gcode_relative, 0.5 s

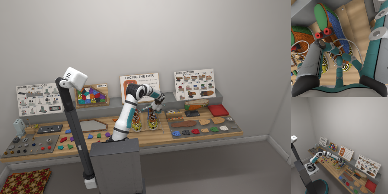R 607 -313 133, 39 14 -91, -89 -20 -41, 14, tips 0 -15 133, 113 -37 129, 9 12 133, -9 12 133, -113 -37 129. Base. Camera -838 -131 1203, 85 -6 -53, -10 -99 -5

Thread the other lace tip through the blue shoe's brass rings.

G91 G1 X0.5 Y-8.3 Z0.3 A14.1 B-5.3 C9.0 S14.2
